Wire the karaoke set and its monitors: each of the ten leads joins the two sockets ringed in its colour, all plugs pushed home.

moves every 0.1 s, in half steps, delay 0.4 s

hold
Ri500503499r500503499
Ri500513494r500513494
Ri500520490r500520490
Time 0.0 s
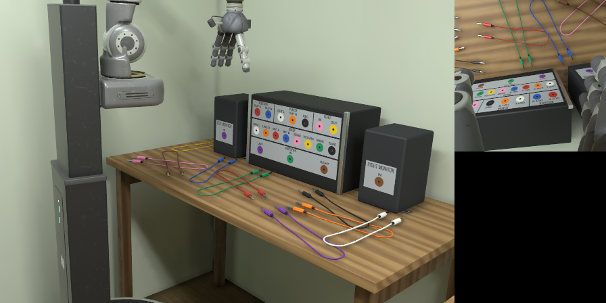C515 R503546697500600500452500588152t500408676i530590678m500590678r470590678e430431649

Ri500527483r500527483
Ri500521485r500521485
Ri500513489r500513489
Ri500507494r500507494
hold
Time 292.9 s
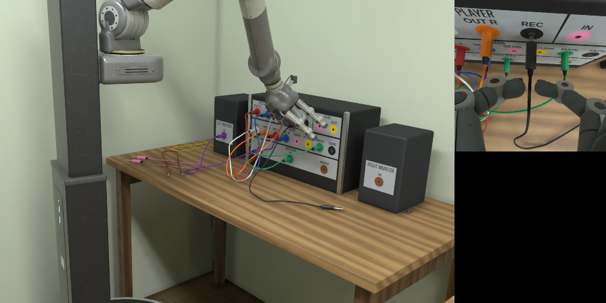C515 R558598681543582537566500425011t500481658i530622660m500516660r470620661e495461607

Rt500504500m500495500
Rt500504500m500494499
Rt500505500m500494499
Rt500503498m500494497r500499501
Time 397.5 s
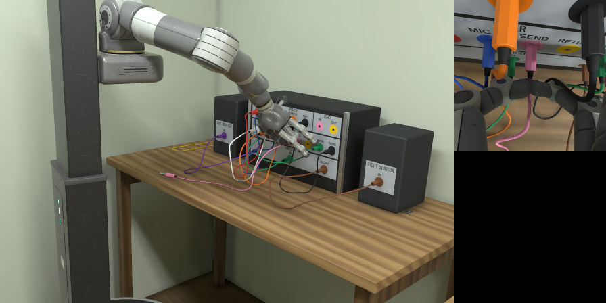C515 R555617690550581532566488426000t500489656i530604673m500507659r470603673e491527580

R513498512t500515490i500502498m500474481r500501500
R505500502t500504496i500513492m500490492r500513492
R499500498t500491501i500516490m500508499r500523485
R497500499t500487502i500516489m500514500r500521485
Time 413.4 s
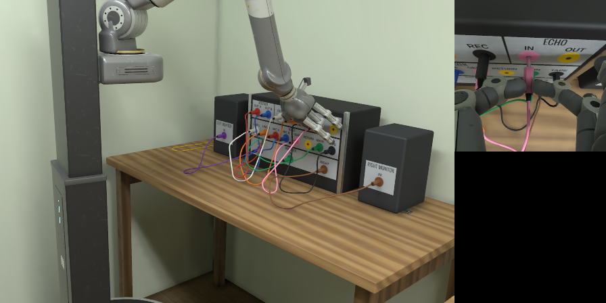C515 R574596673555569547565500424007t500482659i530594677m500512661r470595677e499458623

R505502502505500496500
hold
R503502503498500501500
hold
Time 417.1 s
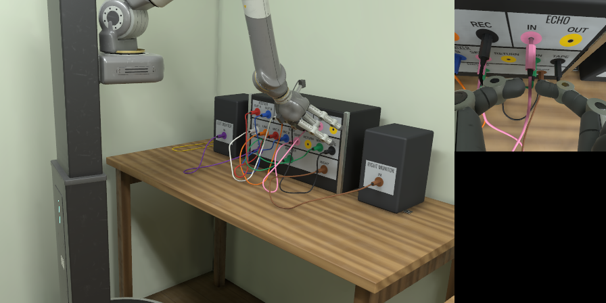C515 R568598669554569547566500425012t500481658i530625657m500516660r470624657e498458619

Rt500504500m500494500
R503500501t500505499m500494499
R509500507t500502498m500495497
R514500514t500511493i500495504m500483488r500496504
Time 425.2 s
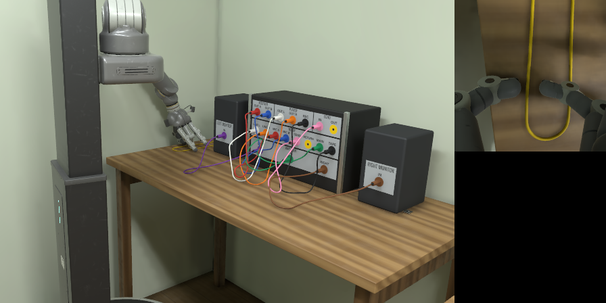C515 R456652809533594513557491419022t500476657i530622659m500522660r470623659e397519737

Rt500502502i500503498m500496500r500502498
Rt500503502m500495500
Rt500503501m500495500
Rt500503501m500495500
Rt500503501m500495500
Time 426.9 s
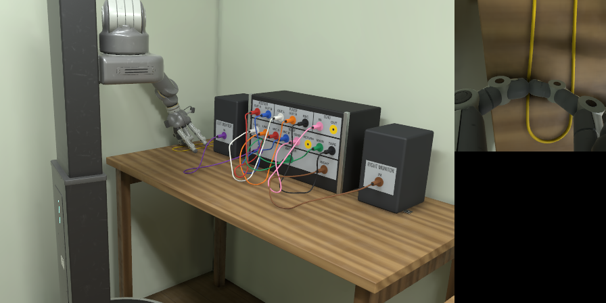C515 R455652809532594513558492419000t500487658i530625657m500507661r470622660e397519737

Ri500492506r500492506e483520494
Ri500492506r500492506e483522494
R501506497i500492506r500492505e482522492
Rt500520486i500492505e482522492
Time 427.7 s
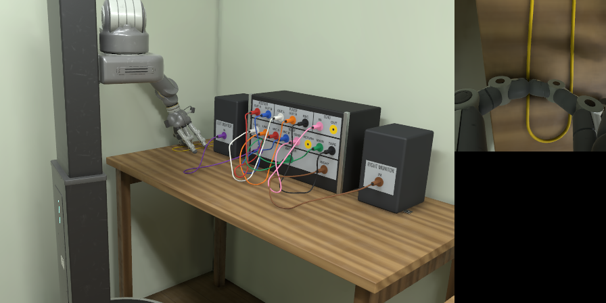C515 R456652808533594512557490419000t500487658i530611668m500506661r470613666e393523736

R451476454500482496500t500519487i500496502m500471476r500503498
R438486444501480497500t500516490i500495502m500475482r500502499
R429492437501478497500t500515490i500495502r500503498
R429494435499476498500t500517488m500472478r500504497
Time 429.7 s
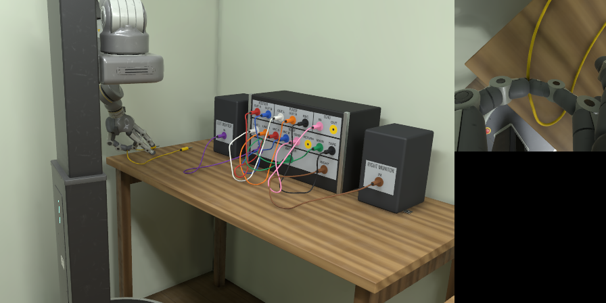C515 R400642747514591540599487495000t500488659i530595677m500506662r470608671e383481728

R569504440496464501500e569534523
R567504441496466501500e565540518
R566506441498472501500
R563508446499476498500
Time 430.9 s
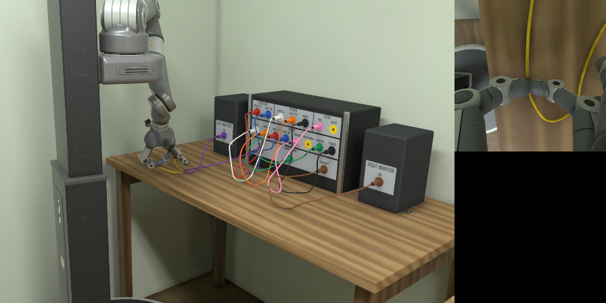C515 R437646708489593536583488555000t500488659i530595677m500506662r470608671e420503740

R526506478t500514491i500494502m500478484r500497502
R510502492t500511493i500496501m500482488r500498501e504508499
Ri500501500e494504500
Rr500501499
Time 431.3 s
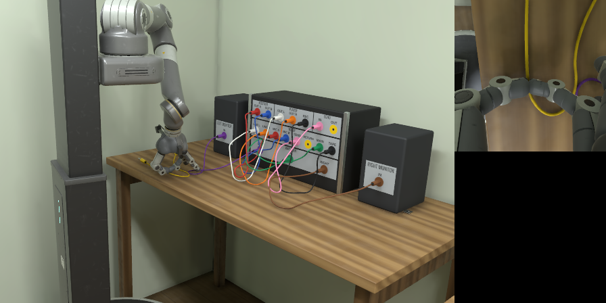C515 R448649699489593534581488558000t500488659i530593677m500506662r470608671e431512740

Ri500503499
Rt500507494i500507497m500488490
Rt500496498i500517491m500504496r500514490
Rt500487499i500523486m500517498r500521483
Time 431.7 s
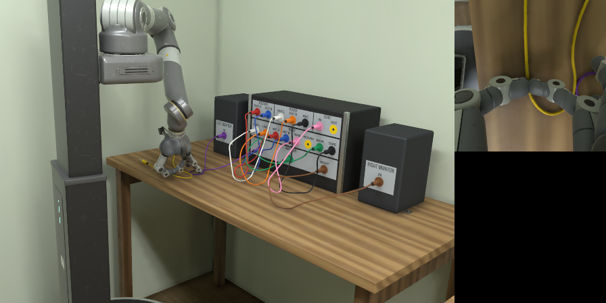C515 R450650697489593534580488559000t500488659i530592678m500506662r470604673e434515739

Rt500484501i500517489m500520499r500519485
Ri500515489
Rt500494500i500510492m500507501
Ri500508494r500503497
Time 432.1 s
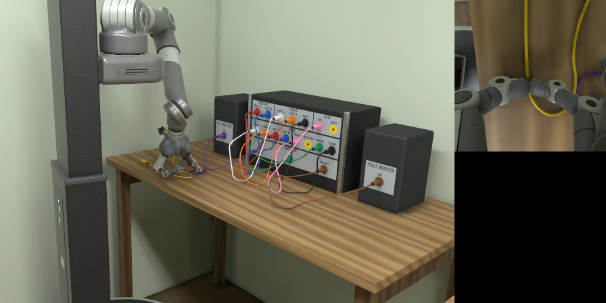C515 R450650697489593534580488559000t500486657i530603672m500508659r470609670e434515739

Rr500503497
hold
Rr500503497
hold
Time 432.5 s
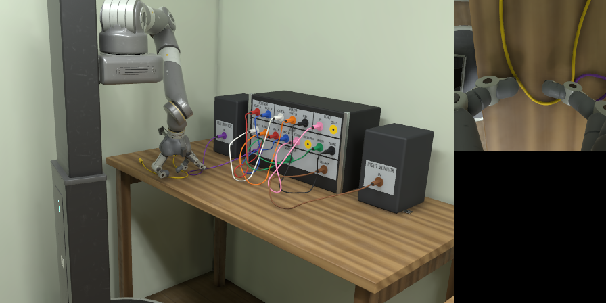C515 R450650697489593534580488559029t500473658i530622659m500526660r470621661e434515739

Rr500503497
Rr500507494
hold
R500498500t500503500m500497500
R501480504t500503499i500499501m500495498r500502498
R503458507503502501500t500501500i500499500m500498500r500501499e497460503
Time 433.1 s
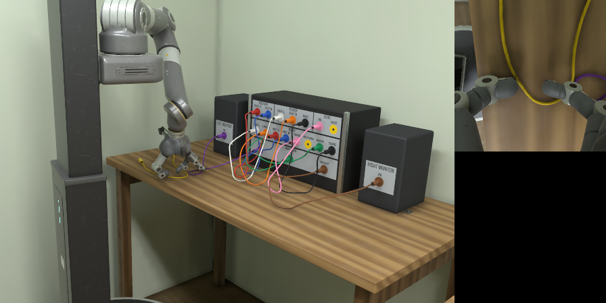C515 R450650697489593534580488559030t500472658i530625657m500526660r470618663e434515739

R505450524503504503500t500503499m500495498
R506452545504508505500t500508496i500497503m500487494r500498501
R503466570507514506500t500500499i500504497m500499500r500502498e489430498
R497482589508520505500t500499501m500504502r500505496e480440497
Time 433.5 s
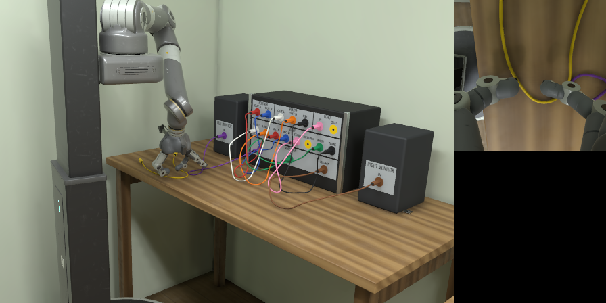C515 R450645698489593535581488558025t500474658i530624658m500522659r470622659e434510739

R484480594506524504500t500498502r500503497e464434494
R472470592503526501500i500503497r500504496e443422489
R466460585500526500500m500501501r500502498e432412483
R462452581497524499500e430406473
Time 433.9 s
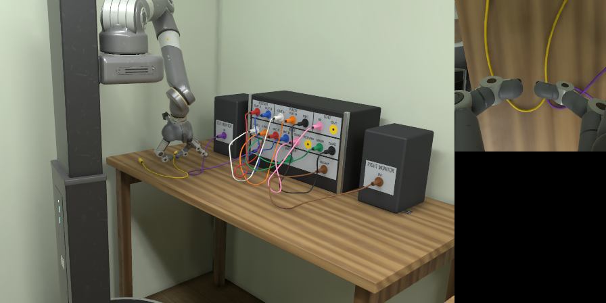C515 R451638710489591539586489551016t500478656i530622660m500517658r470619662e432499739

R464450580496524500500i500504497e435406464
R469450582496524500500e446414458
R473458587497522499500i500502498e458432462
R476470590498522501500e470452471
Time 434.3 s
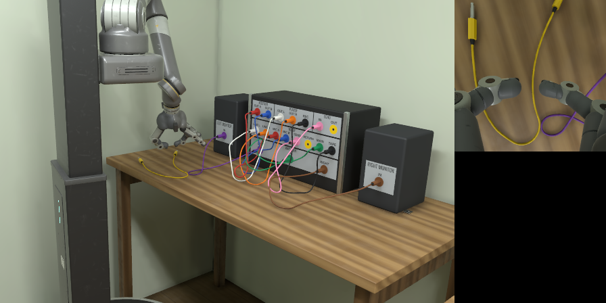C515 R444629732497591541595490530022t500476658i530622659m500522660r470624657e417477735

R483496585498518501500e481486490
R491522574497514499500e491520510
R498538552500508500500e494536519
R503540531500504500500
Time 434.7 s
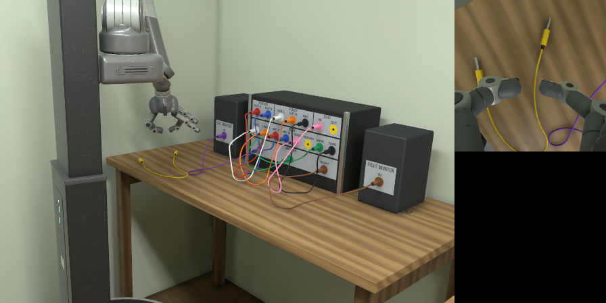C515 R438620749503592539598490515022t500476658i530625656m500522660r470625657e409463728

R504528511
hold
R500500500
hold
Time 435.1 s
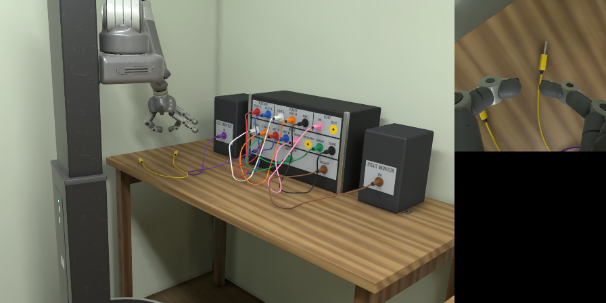C515 R437627764507593537599491505022t500476658i530625657m500522660r470625657e407467730

hold
hold
R514518503506506500500
R528536507510514498500
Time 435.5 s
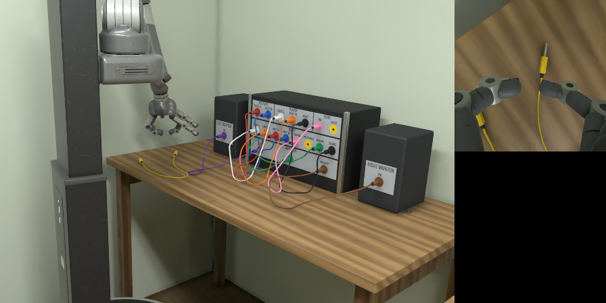C515 R437628764507592538599490505022t500476658i530625657m500522660r470625657e407469730

R535550508512518498500
R538556511514520497500e486576525
R532558511512516498500e487578522
R519554512507510497500
R509546507504506499500
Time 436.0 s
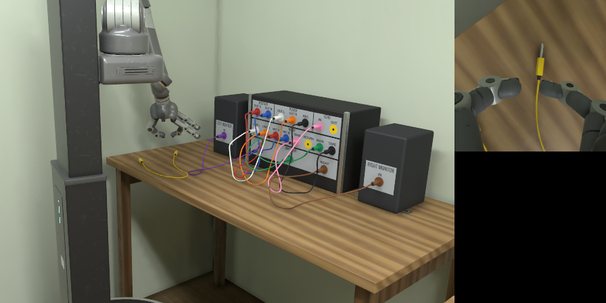C515 R440632765509591541599490500022t500476658i530625657m500522660r470625657e407474733

R501538504
R501530502
R502524499
R499514498
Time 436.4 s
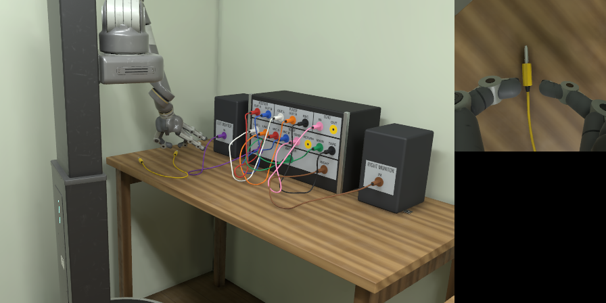C515 R447644768516587546599489488022t500476658i530625657m500522660r470625657e405490737

hold
hold
R501504497t500498502
Rt500502502m500496500
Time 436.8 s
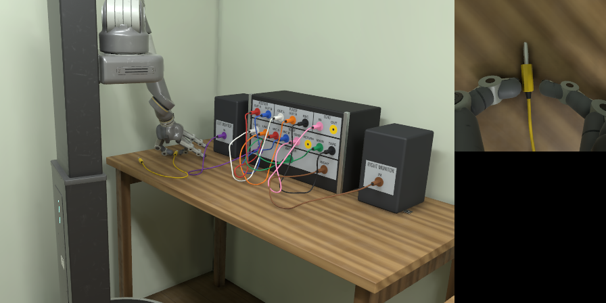C515 R447651769516587547599489487021t500477657i530625657m500522660r470625657e406497739

Rt500503502m500495500
Rt500503501m500495500
Rt500503501m500495500
Rt500503501m500495500
Rm500495500
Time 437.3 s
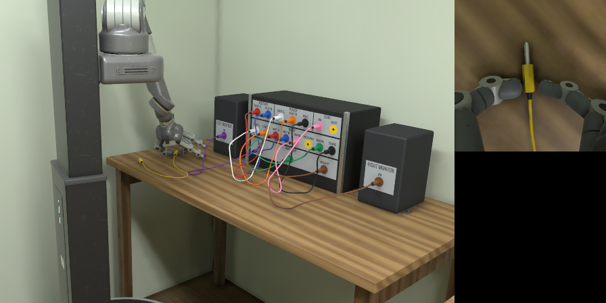C515 R446651769516587547599489487017t500479657i530625657m500519660r470625657e406497739

Rt500498501m500499500
Rt500505497i500496503m500488493r500497503
Rt500513492i500493506m500477484r500493506
Rt500519488i500493506m500471478r500493506
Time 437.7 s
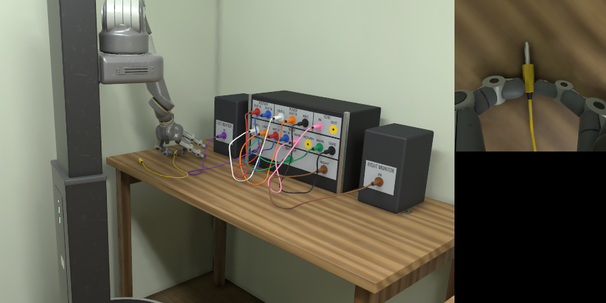C515 R446651769516587547599489487010t500481657i530625657m500514661r470625657e406497739

Ri500492506m500472479r500492506
Rt500520488i500492506m500470479r500492506
Ri500492506r500492506
Ri500492505r500492506
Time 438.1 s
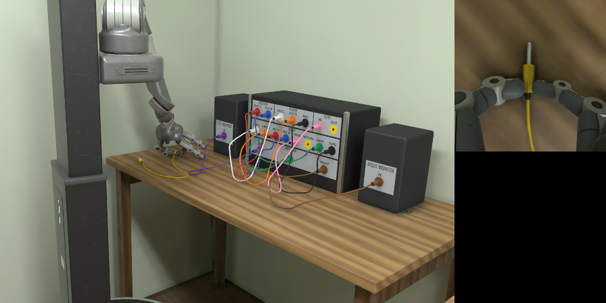C515 R446652769516587547599489487008t500481657i530620661m500512659r470620661e406497739

Ri500492505m500470478r500492506
R499502498i500492505
R495480493500502500500i500492505r500492505e490482495
R491454486499504503500e486452490
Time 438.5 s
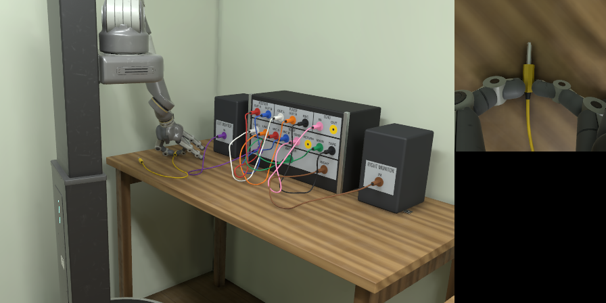C515 R447651769516587546598489487007t500481657i530611668m500512660r470616664e406497739

R494426472495512504500t500519488m500472480r500492505
R504410458491520504500t500516490i500498501m500476484r500492505
R515412448487526505500t500514492m500479487r500492505
R525416441485530506500t500516490m500476484r500495502e525398463
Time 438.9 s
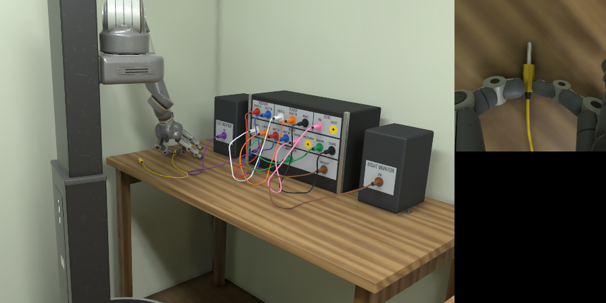C515 R446647767517587545598489485007t500482658i530600674m500512660r470608670e403492737

R533424439483532506500t500517489m500474482r500499500e534406459
R538430437484532508500t500519487m500471479r500499500e550412456
R544436434484532508500t500520486m500470477r500497501e562420455
R548440433485534510500t500522486m500468477e569424451
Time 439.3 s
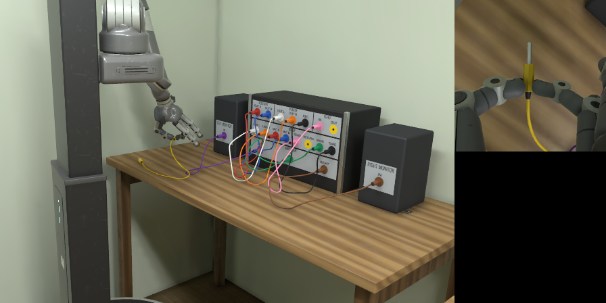C515 R449627756522591534594490468007t500482658i530598675m500512660r470599675e406469731

R549442432486534509500r500496501e576430446
R552442429486534509500e582434439
R554444428489534511500e582440433
R558448427492532512500e580446427
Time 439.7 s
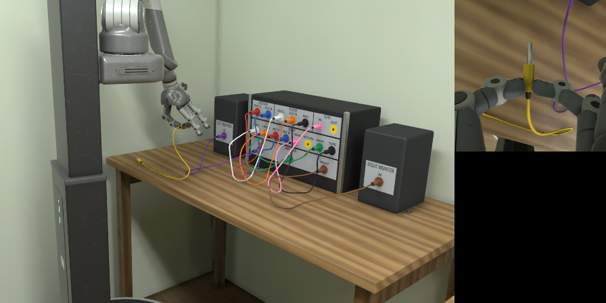C515 R458613741522596518584491446007t500482658i530598675m500512660r470597675e419451721

R560450426493530511500e574452423
R562452426495528508500e566458420
R564454425496528506500
R566456426498526505500
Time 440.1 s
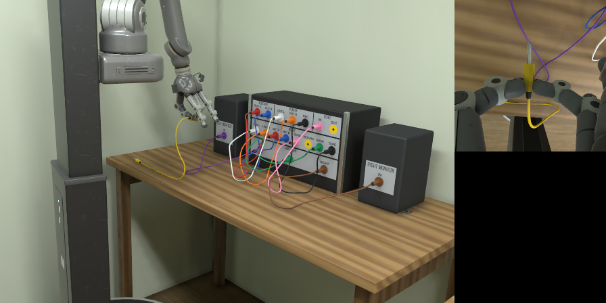C515 R470601725518598506568492427007t500483659i530598675m500512661r470594676e436437706

R564460427500522504500
R568464425501518502500t500520486m500469477
R571468426502516499500t500517488i500498501m500474482r500497502
R573474428501514497500t500514491i500496502m500479487r500494503
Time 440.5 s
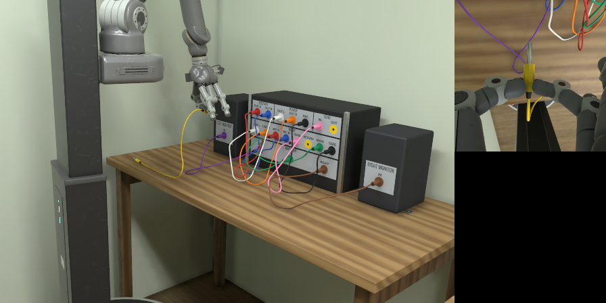C515 R482591711514599501554493416007t500483659i530598675m500512661r470594676e446430692

R577480431504510492500t500511493i500497501m500483490r500495502
R577486433505506490500i500499500r500499500
R579496436507502489500r500503499
R579506443507498489500i500499500r500504498
